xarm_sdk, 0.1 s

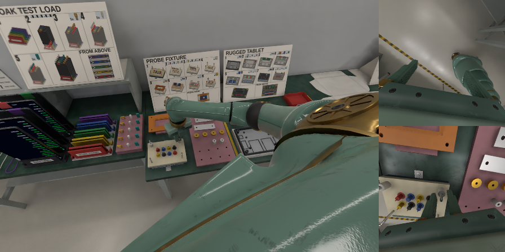R 433 -249 58, 0 0 -100, -15 -99 0, 25. L 322 471 254, 0 0 -100, 0 -100 0, 110. Base. Head -38 53. Camera 97 -45 679, 47 -37 -80, -62 -79 0
right.set_servo_cartesian([433.1, -248.9, 57.8, 179.9, -0.2, -8.6])
right.set_gripper_position(192)
left.set_servo_cartesian([321.9, 470.8, 253.6, -180.0, 0.0, 0.0])
left.set_gripper_position(850)
base.move(0.0, 0.0, 0.0)
head.move(-38.1, 53.4)

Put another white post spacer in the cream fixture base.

right.set_servo_cartesian([425.1, -259.0, 90.9, 179.8, -0.2, -11.8])
left.set_servo_cartesian([321.8, 470.8, 253.6, -180.0, 0.0, 0.0])
head.move(-37.9, 53.4)
